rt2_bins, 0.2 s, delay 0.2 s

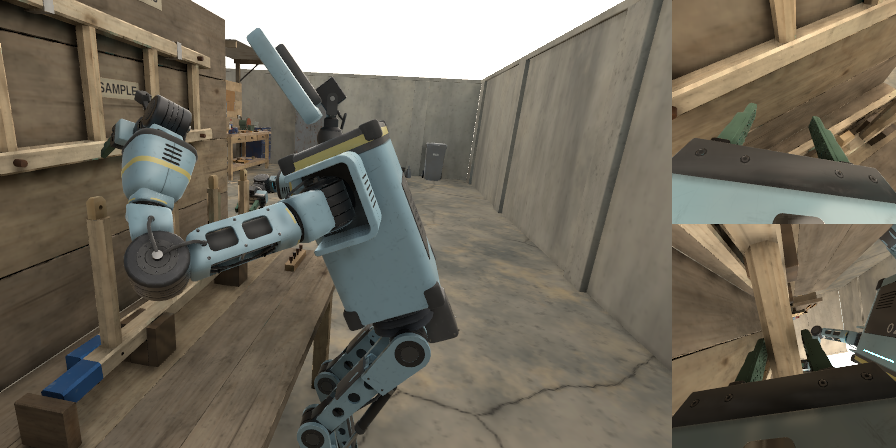R 506 -355 252, 0 94 -34, -100 -1 -1, 47. L 549 218 502, 80 -39 -46, -55 -78 -30, 74. Base. Camera -83 1005 620, 16 -95 -27, -98 -18 6

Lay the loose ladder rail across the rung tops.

0 119 111 131 116 130 128 40 121 128 119 108 138 124 83 128 128 128
